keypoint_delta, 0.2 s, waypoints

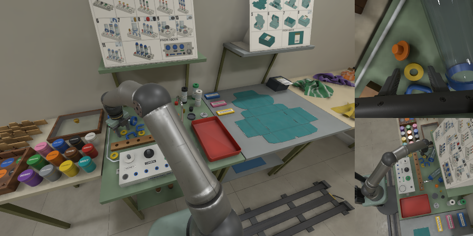R -310 591 508, 0 100 0, 55 0 83, 54. Base. Camera 603, 0 69 73, 100 0 0

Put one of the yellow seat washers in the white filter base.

R500500500511500516490500484 B500500500
